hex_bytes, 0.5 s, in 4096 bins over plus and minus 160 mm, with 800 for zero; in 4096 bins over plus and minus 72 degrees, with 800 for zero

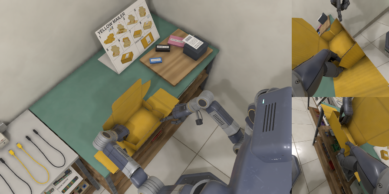R 179 1207 599, 9 100 -1, -99 9 7, 0, tips 38 83 86, 26 143 97, 5 27 84, -8 25 82, -17 29 88. L -125 1242 515, -6 100 7, -61 2 -80, 0, tips 16 -46 122, 21 -60 124, 4 -60 125, -12 -60 121, -28 -60 109. Base. Camera 2039, 0 85 53, 100 0 0

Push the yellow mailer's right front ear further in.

86074685E800800800FFF8008008007FD7F78158018197B17FB80E7AF80C7F07C6800800800800800800FFF800800800800800800800800800800800800800800800800800800
